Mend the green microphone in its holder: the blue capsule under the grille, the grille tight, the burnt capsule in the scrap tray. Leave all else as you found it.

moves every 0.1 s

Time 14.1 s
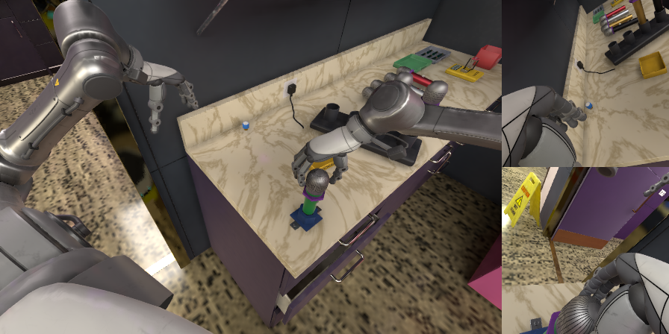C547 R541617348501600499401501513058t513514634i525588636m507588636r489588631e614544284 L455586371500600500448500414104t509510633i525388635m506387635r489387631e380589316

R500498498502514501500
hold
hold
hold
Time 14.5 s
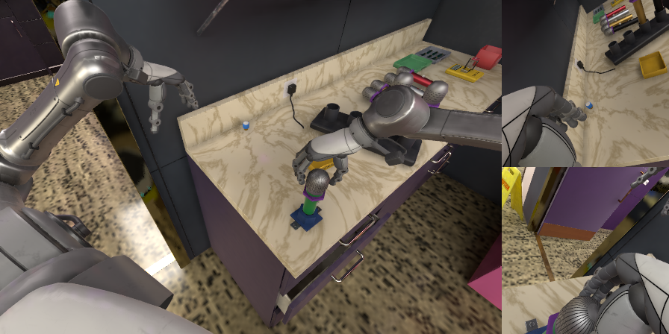C547 R541617348500600500402500519058t513514634i525588636m507588636r489588631e616542281 L455586371500600500448500414104t509510633i525388635m506387635r489387631e380589316

hold
R501499497
R501498496
hold
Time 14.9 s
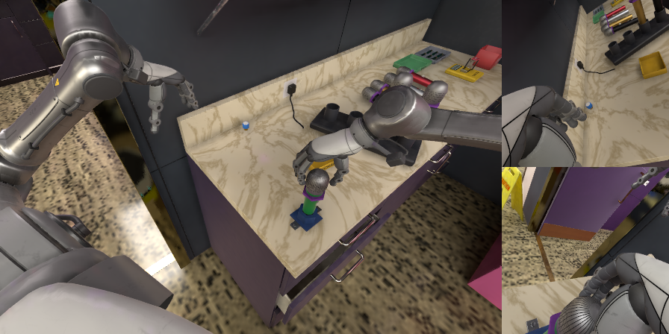C547 R541616347500600500402500518058t513514634i525588636m507588636r489588631e617542281 L455586371500600500448500414104t509510633i525388635m506387635r489387631e380589316

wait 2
Rt501503500i500497500m500496500r500496500
Rt501505500i500495500m500495500r500495500
Ri500495500m500495500r500495500
R500499498500499500500t501504500i500495500m500495500r500495500
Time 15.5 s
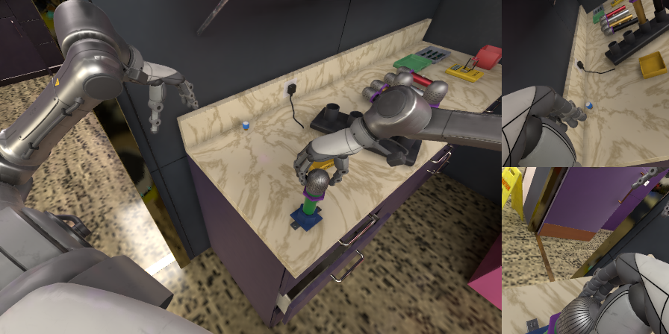C547 R541616347500600500402500518050t513517634i525583636m507583636r489583631e617542281 L455586371500600500448500414104t509510633i525388635m506387635r489387631e380589316

R500499498500495500500t500500499i500499500m500499500r500495500
R501499498500488500500t501516497i500492498m500496498r500495500
R501499498500472500500t503532492i499483496m500492497
R500499498500456500500t504542487i498476494m500488496r500499500
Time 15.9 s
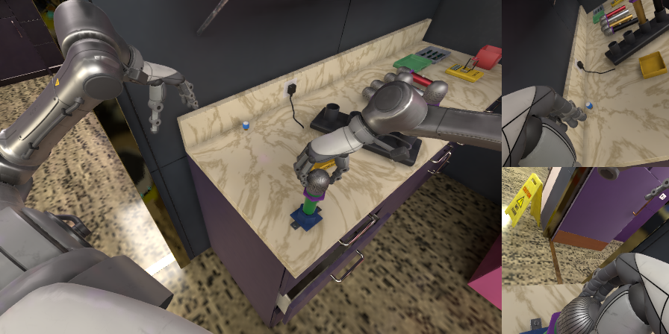C547 R542616347500600500400500497046t514520633i525582635m507582635r489577631e614545284 L455586371500600500448500414104t509510633i525388635m506387635r489387631e380589316

R499499498500448500500t504540487m500487497
R499499498500447500500t504540486i498474493m500485496r500498500
R499499498500446499500t503537488i498475494
R499499497500446499500t503533490i498478495m500487497
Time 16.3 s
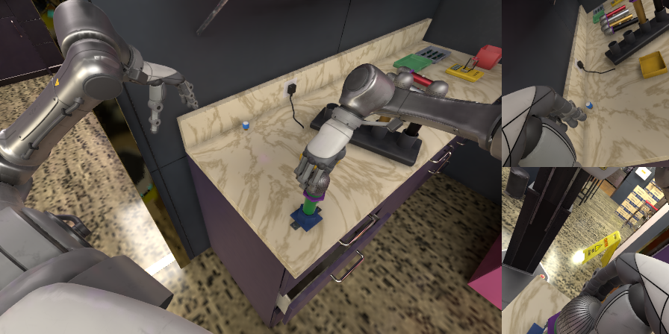C547 R542616347499600501431500428045t514521633i525582635m507582635r489576631e595549295 L455586371500600500448500414104t509510633i525388635m506387635r489387631e380589316

R500499497500446499500t502529492i498481496m499488497
R500499497499446499500t501525495i498483497m499490498
R500500497499446498500t501521496i498485498m500491498
R500500497500446498500t501519496i499487498m500492498
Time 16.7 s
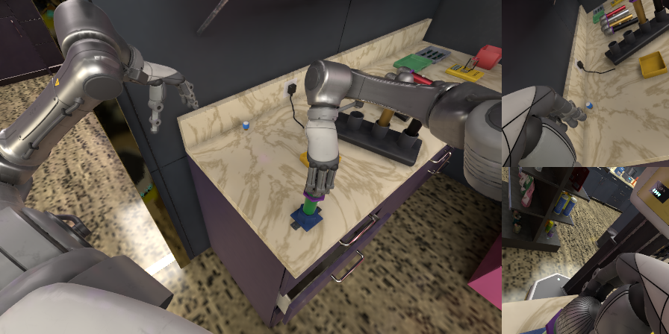C547 R542616347499600500503500400046t514520634i525581636m506582635r489575631e576546301 L455586371500600500448500414104t509510633i525388635m506387635r489387631e380589316

R500499497500446499500t501518497i499489498m500494499
R501499497500446499500t501517497i499490498
R501500498500446499500t501521496i499488497m500493498
R501500498500446499500t501523495i499487497e493470497
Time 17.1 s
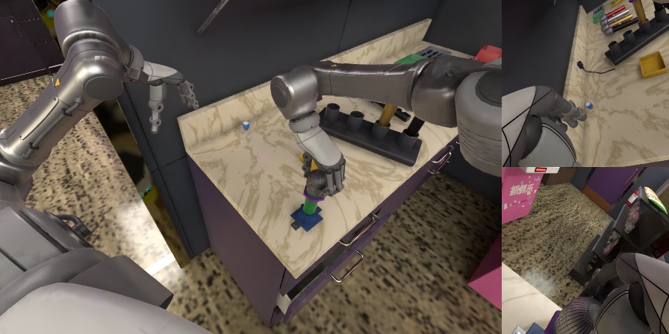C547 R542616347499600500573501432046t513519634i525581635m506581636r489575631e570536302 L455586371500600500448500414104t509510633i525388635m506387635r489387631e380589316

R501499498500446499500t501525495i499486497m500492498
R501499498500446499500t502528494i498484497m500491498
R501500498500446500500t502529493i498483497
R501500498501446500500t502529493
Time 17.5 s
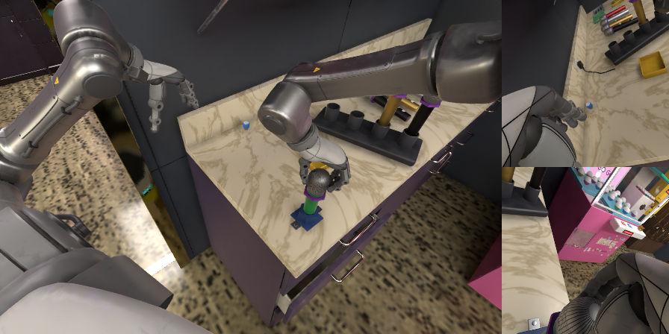C547 R542616347500600499600500504045t514520634i525581635m506581636r489575631e573522299 L455585371500600500448500414104t509510633i525388635m506387635r489387631e381588316

R501499498501446500500t501528493
R501500498500446500500t501527493
R501500498500446500500t501526494i499484497e530483485
R501500497500446500500t501525494
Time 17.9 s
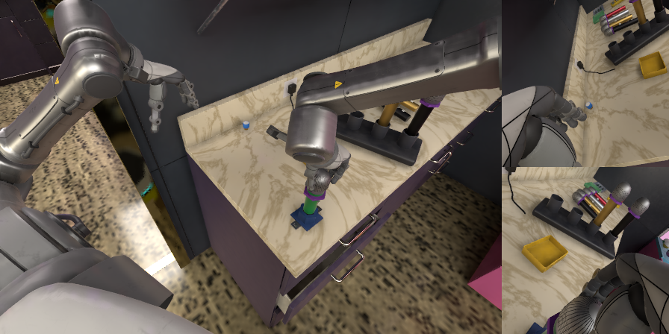C547 R542616348500600499567500574045t514520634i525582636m506582636r489575631e584513293 L455585371500600500448500414104t509510633i525388635m506387635r489387631e380589316

R501500497501446501500t501524495m500491498
R501500497501449501500t501523495i498485497m500492498
R501500497500468501500t500522495i498486497
R501500497500488501500t500521496
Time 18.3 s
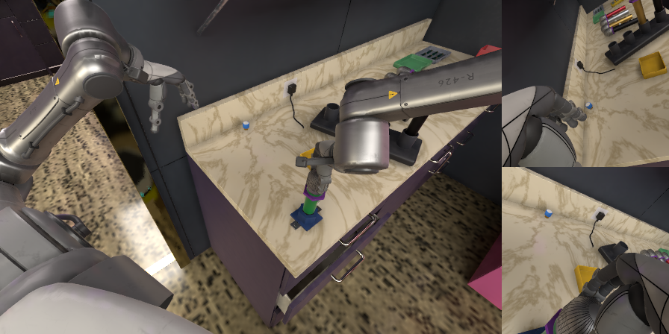C547 R541616348501600500507500600046t514520634i525582636m506582636r489575631e597511286 L455585371500600500448500414104t509510633i525388635m506387635r489387631e380589316

Rt500521496
Rt500522495
Rt500521496i499487498m500493498
Rt500510498i499494499m500497499
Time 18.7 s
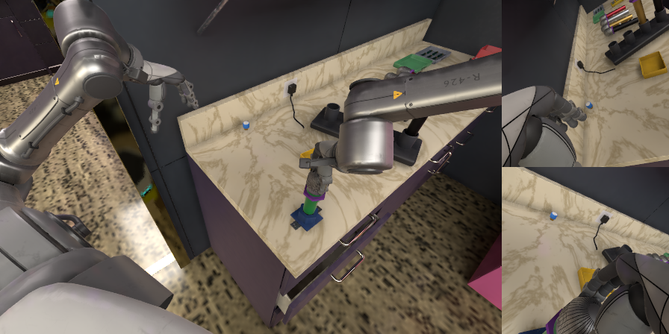C547 R542616347500600500505500600046t514520634i525582635m506582636r489575631e599511286 L455585371500600500448500414104t509510633i525388635m506387635r489387631e380589316

Rt500499500i499500500m500500501
Ri500501500m500501500r500501500
R500500498500501500500t500499500
R500499498500504500500i500501500m500501500r500502500
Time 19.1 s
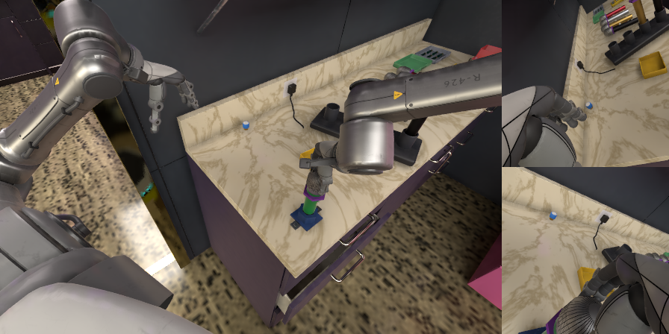C547 R542616347500600500506500600049t513518634i525584636m506583636r489576631e598511286 L455585371500600500448500414104t509510633i525388635m506387635r489387631e380589316

R500499499500508500500t500498500i500502500m500502500r500503500
R500499499500522500500t499494500i500505500m500505500r500507500e481500510
R500499498500540500500t499496500r500509500
R499499498500551499500i500502500m500502500r500509500
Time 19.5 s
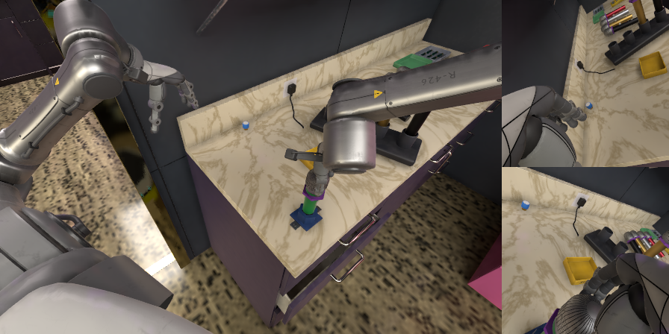C547 R542616347499600500538501593058t513514634i525588636m506588636r489583631e591511289 L455585371500600500448500414104t509510633i525388635m506387635r489387631e380589316

R499499499500554499500
R500499499500554499500
R501499498500554499500
R501500498500554500500t500501500
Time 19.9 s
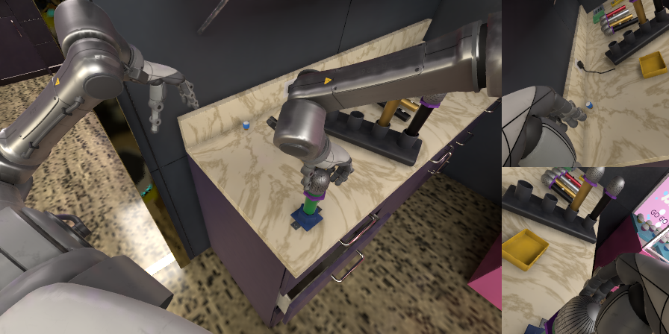C547 R542616347500600500593500538058t512513634i525588636m506588636r489588631e578518296 L455585371500600500448500414104t509510633i525388635m506387635r489387631e380589316

R500499498500553500500
R500500498500553500500
R500499498500553500500
R500500499500554500500
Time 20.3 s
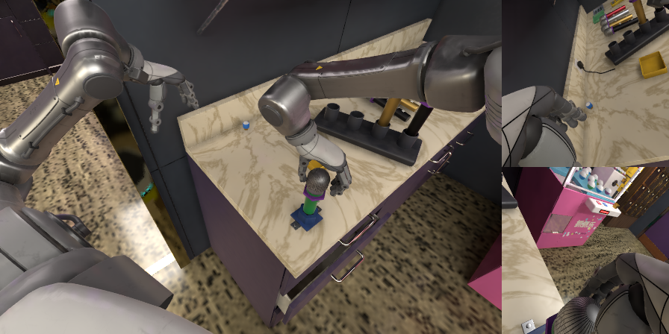C547 R542616347500600500592501460058t513514634i525588636m506588636r489588631e571530301 L455585371500600500448500414104t509510633i525388635m506387635r489387631e380589316

R501500499500554500500
R501500498500553500500
R501499498500553500500
R501500498500553501500
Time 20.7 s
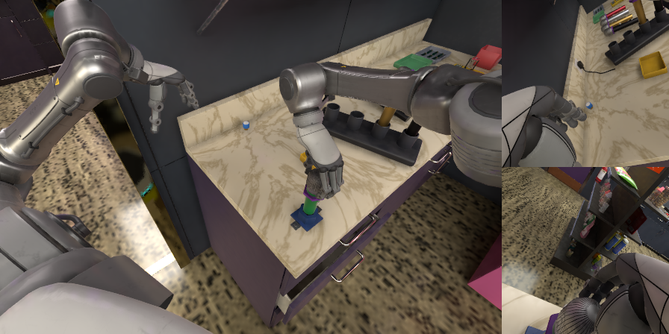C547 R542616347501600500535500406058t513514634i525588636m506588636r489588631e572543302 L455585371500600500448500414104t509510633i525388635m506387635r489387631e380589316

R501500498500553501500e521519497
R501500498500553500500
R501500498501553500500
R501500498501553501500
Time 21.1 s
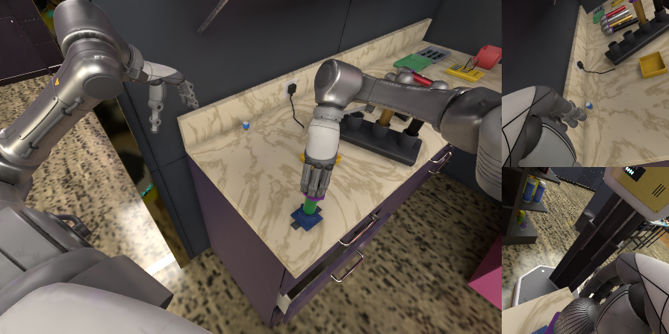C547 R541616347501600500459500409058t513514634i525588636m506588636r489588631e585548299 L455585371500600500448500414104t509510633i525388635m506387635r489387631e380589316

R502499498501554501500
R501498498501554501500
R501498498501553501500
R500499498501554501500
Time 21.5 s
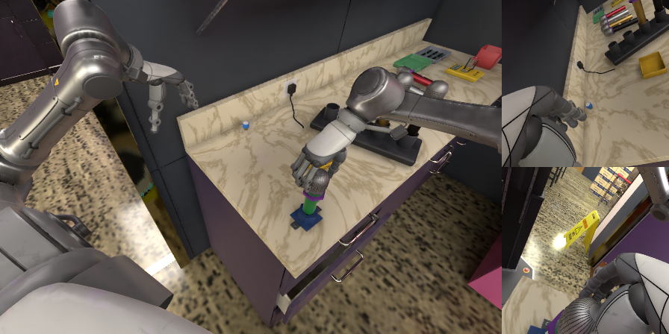C547 R541616347502600499406501465058t513514634i525588636m506588636r489588631e606548289 L455585371500600500448500414104t509510633i525388635m506387635r489387631e380589316

R500499498502553501500
R500498498502538502500
R500497498502516502500
R500499498
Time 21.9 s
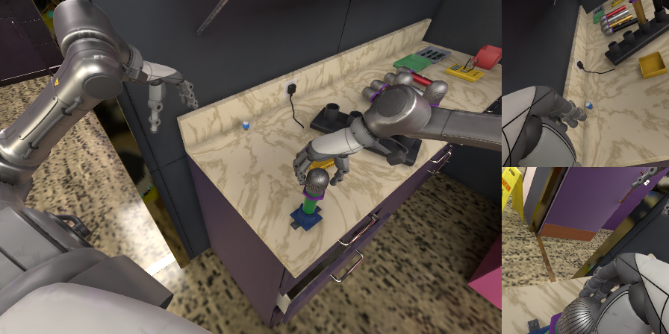C547 R541616348500600499402500519058t513514634i525588636m506588636r489588631e617543281 L455585371500600500448500414104t509510633i525388635m506387635r489387631e380589316

hold
hold
hold
Rt500502500i500497500m500497500r500498500
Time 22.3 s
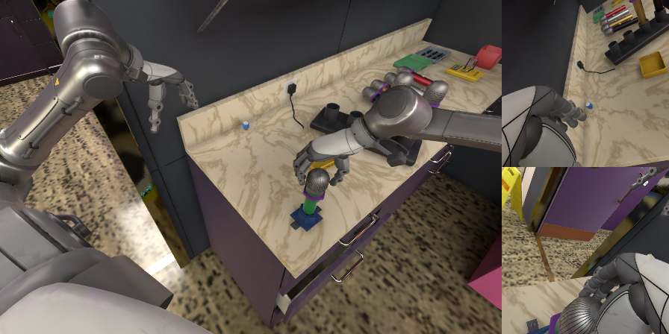C547 R541616347500600500402500519058t513514634i525588636m506588636r489588631e617543281 L455586371500600500448500414104t509510633i525388635m506387635r489387631e380589316

Rt501505501i500495500m500494500r500495500
R500499499500499500500t501505500r500495500
R500499499500498500500t501504500i500495500m500494500r500495500
R500499499500495500500t500501499i500499499m500498499r500494500
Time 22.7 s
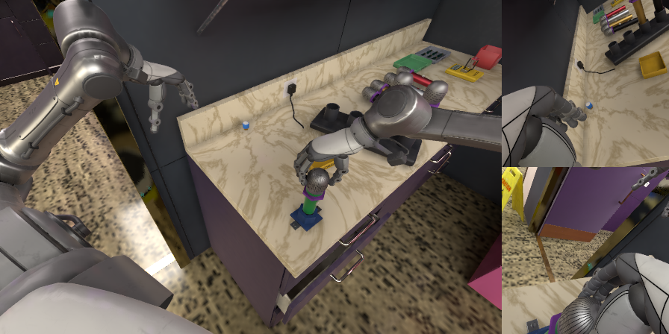C547 R541616347500600500402500517049t513518634i525583636m506583636r489583632e617543281 L455585371500600500448500414104t509510633i525388635m506387635r489387631e380589316

R501499498500489500500t501516497i499491498m500495498
R501499498500472500500t503533492i498484497m500491497
R500499499500456499500t504542486i498477495m500487496
R499499499500448500500t504540487m500486496r500499500
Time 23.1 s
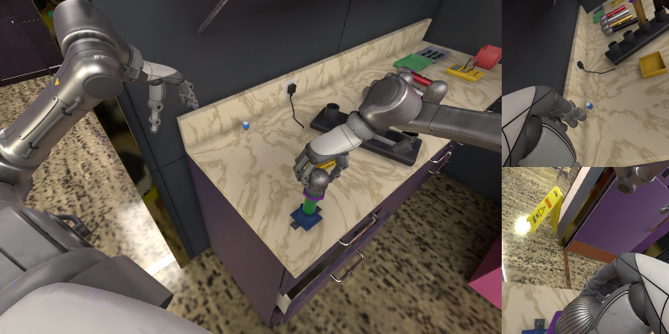C547 R541616348500600500402500479046t514521634i525582635m506583635r489578631e610548286 L455585371500600500448500414104t509510633i525388635m506387635r489387631e380589316

R499499498500446500500t504540487i498474494m500484496r500497500
R499499497500446499500t503537488i498475494
R499499497500446499500t503534490i498478495m500486496
R499499497500446499500t502529492i498482496m500489497
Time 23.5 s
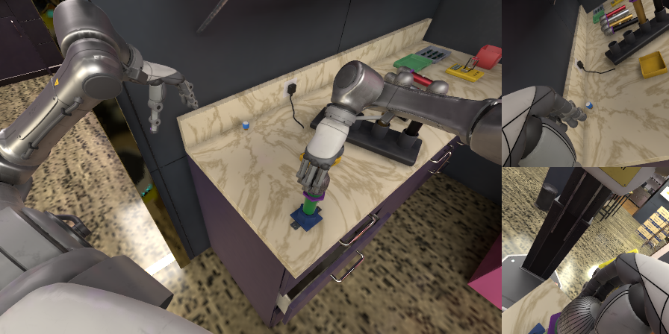C547 R542616347499600500446500416045t514521634i525582635m506583636r489576631e590550297 L455586371500600500448500414104t509510633i525388635m506387635r489387631e380589316

R500499497500446499500t501524494i498485497m500490497
R500499497500446498500t501520496i499487498m500491498
R500499497500446498500t501519496i499488498
R500499498500446499500t500519496i499489498m500492498
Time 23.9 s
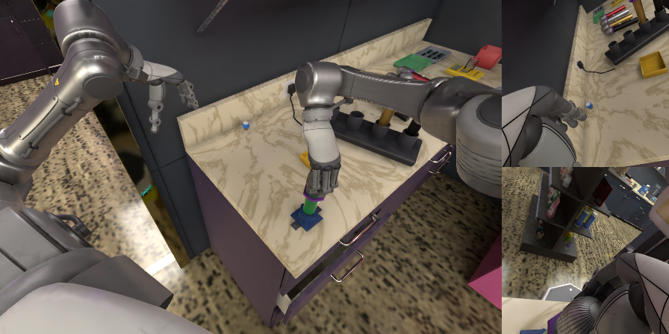C547 R542616347499600500523500403046t514520634i525581635m506582636r489576631e574545301 L455586371500600500448500414104t509510633i525388635m506387635r489387631e380589316

R501499498500446499500t501520496e481473501
R501499498501446499500t501525495i498486498m500491498
R501499497501446499500t502528493i498484497m500490497
R501499498500446499500t502529493i498483497m500489497
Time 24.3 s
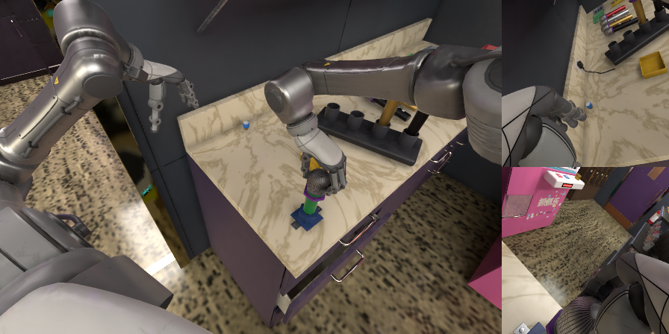C547 R542616347499600500585501448046t514520634i525581635m506582636r489576631e570531301 L455585371500600500448500414104t509510633i525388635m506387635r489387631e380588316

R501499498500446499500t502529493
R501499498500446500500t501529493
R501499498500446500500t501528493
R501499498501446500500t501527494i499484497
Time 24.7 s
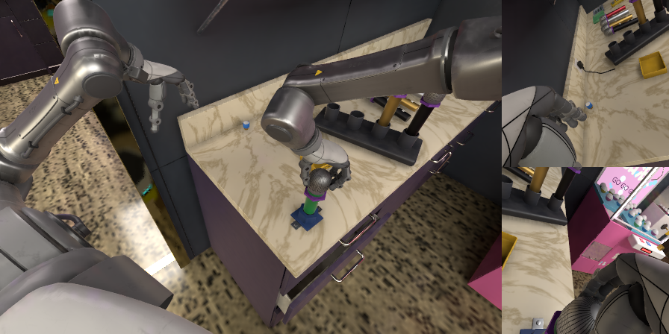C547 R542615347500600499597500524046t514520634i525581636m506582636r489576631e575520297 L455585371500600500448500414104t509510633i525388635m506387635r489387631e380588316

R501500498501445500500t501526494i499485497m500490498
R501500497500446500500t501526494
R501499497500446500500t501525494i498486497e535487483
R501500498500446501500t501524494
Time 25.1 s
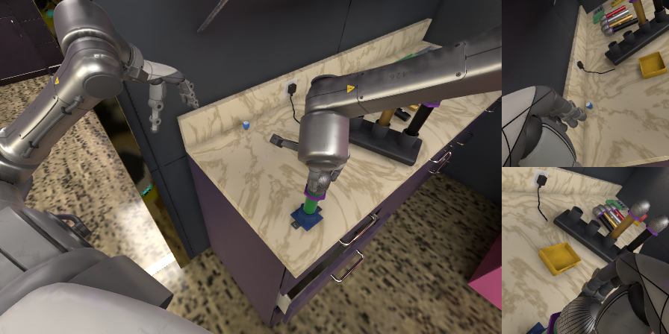C547 R542616348501600500551500586046t514520634i526581635m507582636r489576631e588512291 L455585371500600500448500414104t509510633i525388635m506387635r489387631e380589316

R501500497500450501500t501523495i498487497m500491497
R501499497501468501500t501523495
Rt501524494i499486497
R500499498500498501500t501526494i499484497m500490497
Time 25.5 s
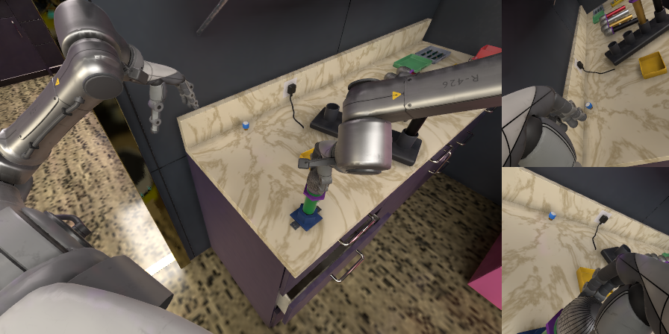C547 R541616348501600500505500600046t514520634i525582635m507582636r489576631e598512286 L455585371500600500448500414104t509510633i525388635m506387635r489387631e380589316

Rt501528493i498483497m500489497
R500499498t501530492
Rt501526494i498484497
Rt500512498i499493499m500495499
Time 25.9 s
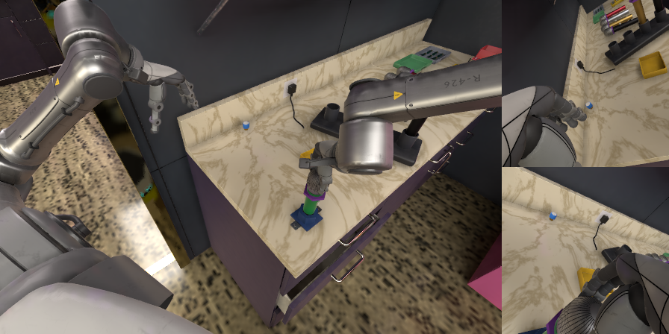C547 R542616347500600500505500600046t514520634i525582635m507582636r489576631e599512286 L455586371500600500448500414104t509510633i525388635m506387635r489387631e380589316

Rt500499500i501500500m500501500
Ri500501500r500501500
R500500498500501500500i500501500m500501500
R500499498500504500500t500500499i500501500m500501500r500502500
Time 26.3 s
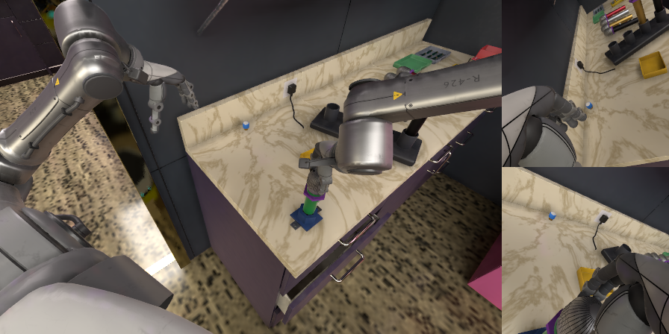C547 R542616347500600500507500600050t513518634i526583635m507584636r489576631e599512286 L455586371500600500448500414104t509510633i525388635m506387635r489387631e380589316

R500499498500508500500t500499500i500502500m500502500r500503500
R500499498500522500500t499495500i500505500m500505500r500506500e480500510
R500499498500540500500m500503500r500509500
R500499499500551500500t500497500i499502500r500509500
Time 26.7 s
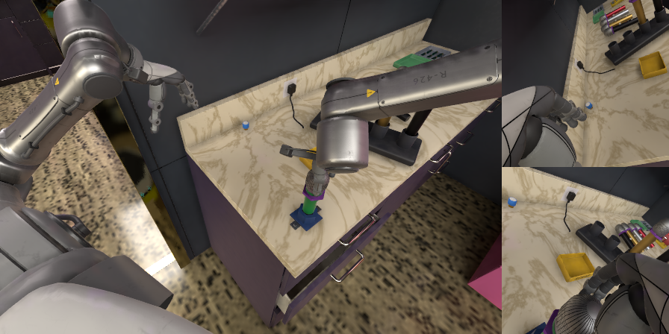C547 R542616347499600500547500588058t513514634i526588635m507588636r489584632e592512289 L455585371500600500448500414104t509510633i525388635m506387635r489387631e380589316

R499499499500553499500
R500500498500554499500
R500500498500554499500
R500499498500554500500
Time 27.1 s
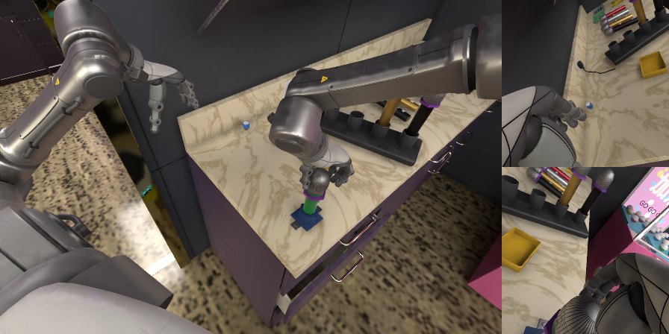C547 R542616347500600500596500529058t513514634i525588635m507588636r489588632e578518296 L455585371500600500448500414104t509510633i525388635m506387635r489387631e380589316

R500499498500554500500e474527513
R500499498499554500500
R500499498499553500500
R501500498500553500500
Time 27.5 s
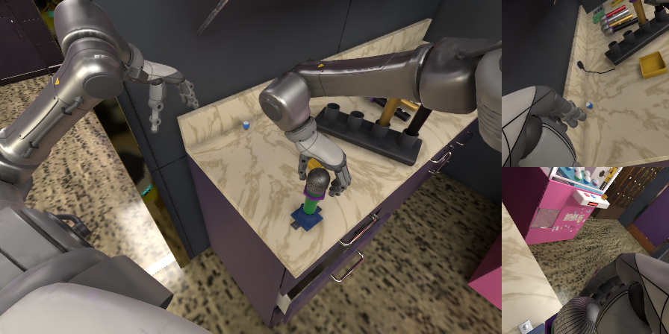C547 R542616347500600500587500451058t513514634i525588635m507588636r489588632e570530301 L455585371500600500448500414104t509510633i525388635m506387635r489387631e380589316

R501500498500553500500
R501500498500553500500
R501500498500553500500
R501500498500553500500
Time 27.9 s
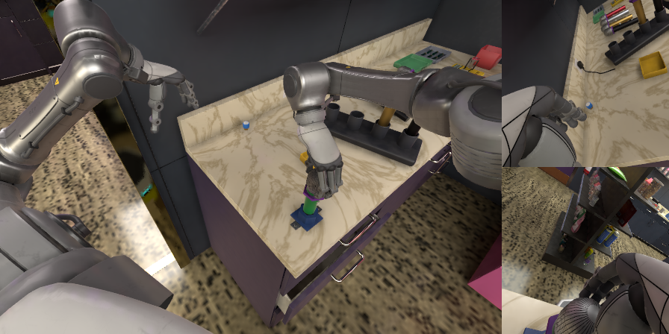C547 R542616347500600500526500403058t513514634i525588635m507588636r489588632e571542302 L455585371500600500448500414104t509510633i525388635m506387635r489387631e380589316

R501500498501553500500
R501500498501553501500
R501499498501554501500
R501499498500553501500e545506483
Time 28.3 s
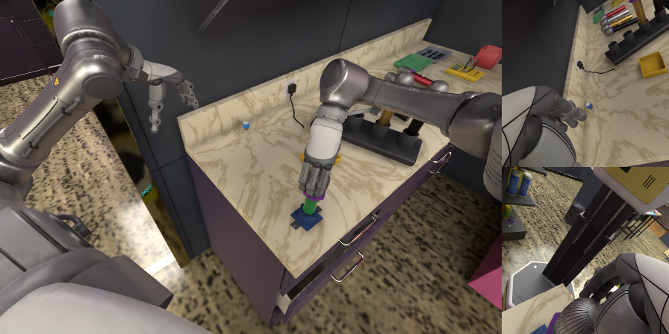C547 R541616347501600500450501414058t513514634i525588635m507588636r489588632e585549298 L455585371500600500448500414104t509510633i525388635m506387635r489387631e380589316

R501499498500553501500
R501499498501554501500
R501499498501553501500
R501498498501554501500
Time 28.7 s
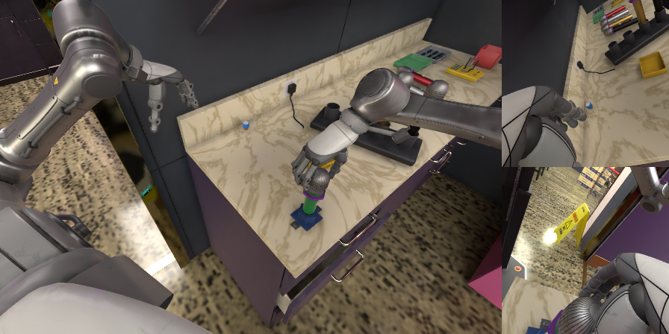C547 R541616347501600499403501475058t513514634i525588635m507588636r489588632e606548289 L455585371500600500448500414104t509510633i525388635m506387635r489387631e380589316

R500499498502553501500
R500498498502538501500
R500498497502516502500
R499499498501503501500
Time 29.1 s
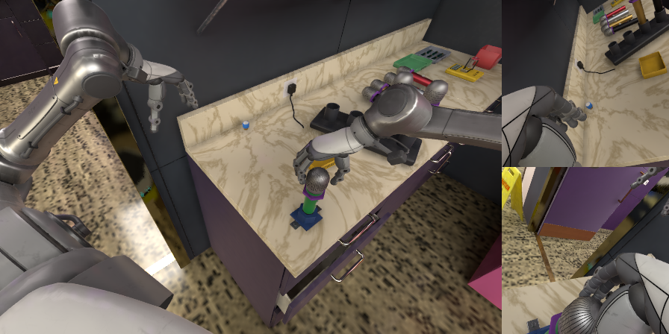C547 R541616347500600500402500519058t513514634i525588635m507588636r489588632e617543281 L455585371500600500448500414104t509510633i525388635m506387635r489387631e380589316

R500499499t500501500
Rt500502500i500499500m500499499r500499500
Rt501505501i500496500m500495500r500496500
Rt501508501i500492500m500492500r500492500
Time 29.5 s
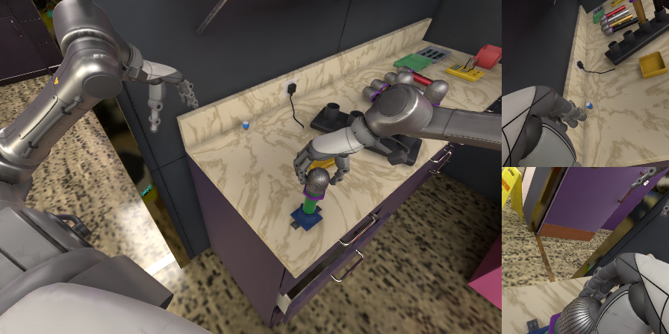C547 R541615347500600500402500519052t513517634i525585635m507585635r489586632e617543281 L455585371500600500448500414104t509510633i525388635m506387635r489387631e380589316

Rt501504500i500494500r500495500
R500499498500499500500t500499500i500495500m500500499r500495500
R500499499500496500500t501512498i499495499m500497499r500495500
R500499499500492500500t503529493i499487497m500493498
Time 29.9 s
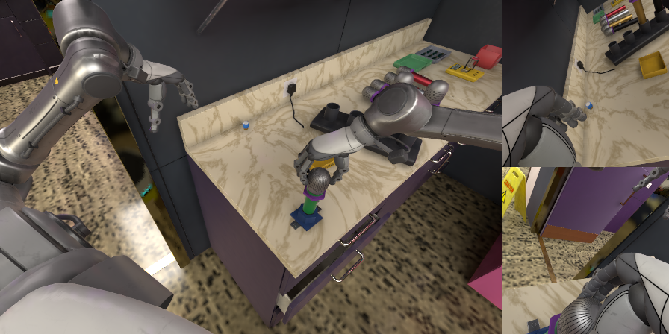C547 R541615347500600500401500515048t513519634i525582635m507583635r489578632e617543281 L455585371500600500448500414104t509510633i525388635m506387635r489387631e380589316

R500500498501477500500t505543486i498479495m499488497
R500499498501460500500t504541486i498477494m499486496
R500499499500450500500t504541486i498475494m500484496r500499500
R499499499500446499500t504540486m500484496
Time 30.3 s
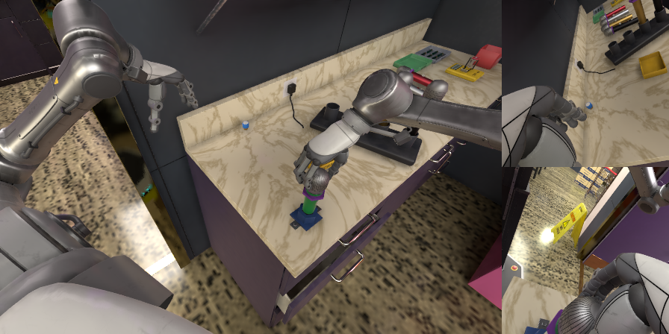C547 R542616347499600501410500457045t514521634i525582635m507583635r489577632e607549288 L455585371500600500448500414104t509510633i525388635m506387635r489387631e380589316

R498499498500445499500t504540486
R499499497500445499500t504539487i498476494
R499499497500446499500t503537488i498478495m500486497
R499500498500446499500t503535489i497479495
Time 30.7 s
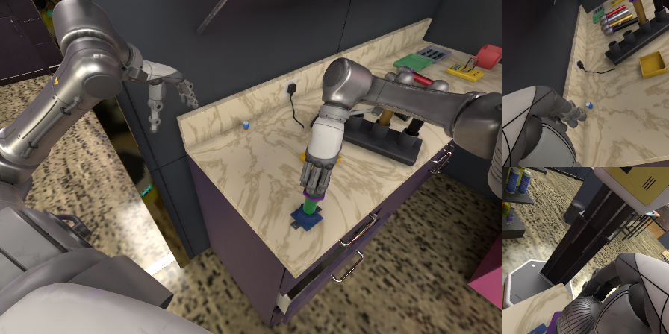C547 R542615347499600501467500405045t514521634i526581635m507583636r489576632e586549298 L455585371500600500448500414104t509510633i525388635m506387635r489387631e380589316

R500500497500446498500t503534490i497480495m500487497
R500499497500446498500t502532491i498481496
R500500497500446499500t502532491
R500500497500446499500t502531491
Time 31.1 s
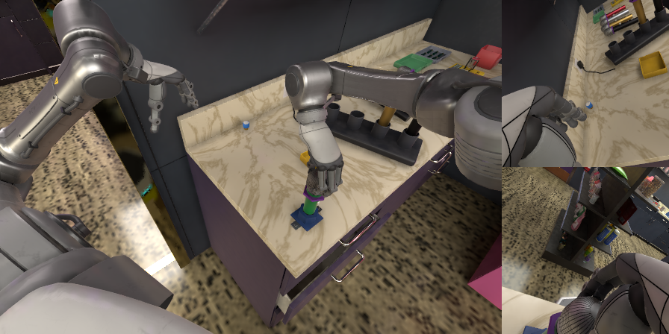C547 R542615347499600501544501410045t514521634i526581635m507583636r489576632e573543302 L455585371500600500448500414104t509510633i525388635m506387635r489387631e380588316

R501500497500446499500t502531492i498482496m499488497e486472500
R501500498500445499500t502531492
R501500498500445499500t502532491i497481496m499487497
R501500498500446499500t502532491
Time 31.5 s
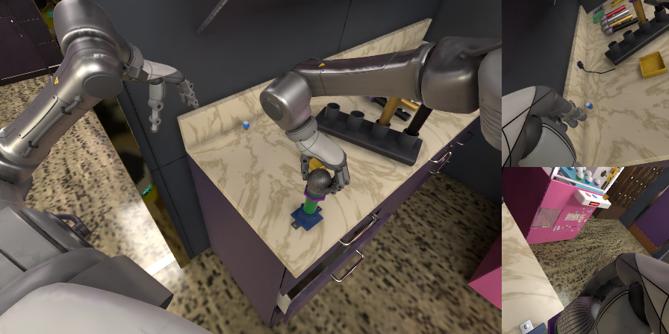C547 R542615347499600500595501470045t514521634i525581635m506583636r489576632e571530301 L455585371500600500448500414104t509510633i525388635m506387635r489387631e380588316

R501500498500447499500t503534490i498480496
R501500498500446500500t503536489i498478495m500486496
R501500498500446500500t503536488
R501500498501446500500t503536489
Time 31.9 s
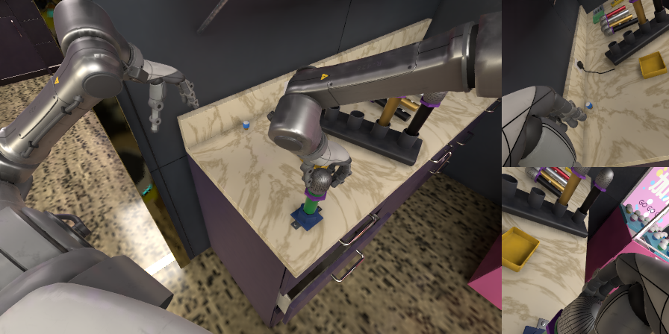C547 R542615348500600499589500546045t514521634i525581635m507583636r489576632e578518297 L455585371500600500448500414104t509510633i525388635m506387635r489387631e380588317

R501500498501446500500t503536489
R501500497500446500500t503535489e534485483
R501500497500445500500t502535490i498479495
R501500498500446500500t502534490
